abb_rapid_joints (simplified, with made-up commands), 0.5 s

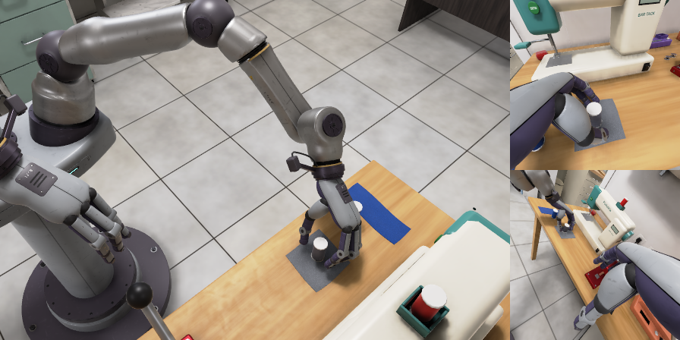R joints -37 20 121 -59 25 58, 464 0 246, 0 0 -100, 91 42 0, 106, tips 16 -12 136, 28 115 137, 6 116 138, -18 116 134. L joints 26 55 74 -129 -30 117, 692 327 33, 0 -50 -87, -100 0 0, 54, tips 16 -16 136, 26 -86 138, 6 -87 138, -15 -87 134. Camera 896 -64 815, -44 45 -78, 72 70 0
T_ROB_R: MoveAbsJ [-37.3,19.7,120.9,-59.2,24.6,58.0], v10, fine, tool0;
T_ROB_R: g_MoveTo 105.6;
T_ROB_R: Set_thumb [16.4,-12.1,135.7];
T_ROB_R: Set_index [28.4,114.7,137.3];
T_ROB_R: Set_middle [5.5,115.7,137.9];
T_ROB_R: Set_ring [-17.6,115.8,133.9];
T_ROB_L: MoveAbsJ [26.0,54.8,74.1,-128.9,-29.9,116.5], v10, fine, tool0;
T_ROB_L: g_MoveTo 53.7;
T_ROB_L: Set_thumb [16.5,-16.2,136.3];
T_ROB_L: Set_index [25.7,-86.2,137.6];
T_ROB_L: Set_middle [5.5,-86.8,137.9];
T_ROB_L: Set_ring [-15.0,-86.7,134.1];

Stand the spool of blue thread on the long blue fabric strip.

T_ROB_L: MoveAbsJ [26.8,52.8,71.2,-134.3,-33.0,123.1], v60, fine, tool0;
T_ROB_L: Set_thumb [16.6,-16.3,136.3];
T_ROB_L: Set_index [25.4,-86.3,137.6];
T_ROB_L: Set_middle [5.5,-86.8,137.8];
T_ROB_L: Set_ring [-15.4,-86.9,134.2];
